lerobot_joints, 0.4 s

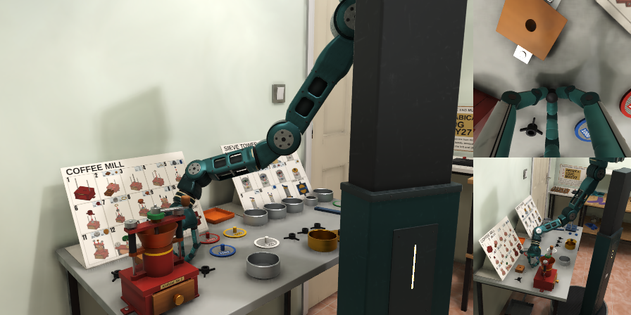R joints -64 24 50 39 -54 110, 226 435 15, 0 0 -100, 45 -89 0, 14, tips 0 -17 152, 14 8 152, -11 6 152. Torso joints 795. Base. Camera -766 576 481, 94 -29 -18, -30 -95 -2
{"j1.pos": -64.4, "j2.pos": 24.1, "j3.pos": 49.6, "j4.pos": 39.1, "j5.pos": -53.8, "j6.pos": 109.8, "grip.pos": 9, "thumb_x.pos": 0.0, "thumb_y.pos": -16.6, "thumb_z.pos": 151.8, "index_x.pos": 13.6, "index_y.pos": 7.9, "index_z.pos": 152.0, "middle_x.pos": -11.2, "middle_y.pos": 6.5, "middle_z.pos": 151.7, "t1.pos": 795.1, "forward.pos": 0.0, "left.pos": 0.0, "turn_left.pos": 0.0}

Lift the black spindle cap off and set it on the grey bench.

{"j1.pos": -64.4, "j2.pos": 24.3, "j3.pos": 49.1, "j4.pos": 39.3, "j5.pos": -53.7, "j6.pos": 109.6, "grip.pos": 0, "thumb_x.pos": 0.0, "thumb_y.pos": -14.6, "thumb_z.pos": 150.8, "index_x.pos": 8.6, "index_y.pos": 5.8, "index_z.pos": 150.0, "middle_x.pos": -8.3, "middle_y.pos": 5.5, "middle_z.pos": 150.8, "t1.pos": 795.0, "forward.pos": 0.0, "left.pos": 0.0, "turn_left.pos": 0.0}
